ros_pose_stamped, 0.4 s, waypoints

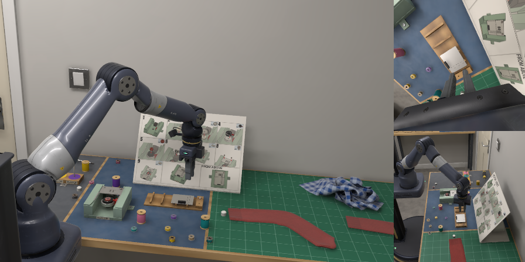R 481 -389 113, 0 0 -100, 97 -25 0, 19. Base. Camera -907 -490 814, 93 6 -36, 8 -99 6
pose: {position: {x: 0.4809, y: -0.3890, z: 0.1127}, orientation: {x: -0.792, y: -0.611, z: 0.000, w: 0.000}}
gripper: {position: 0.0189}
base: {forward: 0.0000, left: 0.0000, turn_left: 0.000}

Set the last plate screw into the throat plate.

pose: {position: {x: 0.4876, y: -0.4312, z: 0.0854}, orientation: {x: -0.708, y: -0.706, z: 0.004, w: -0.003}}
base: {forward: 0.0001, left: 0.0000, turn_left: 0.000}
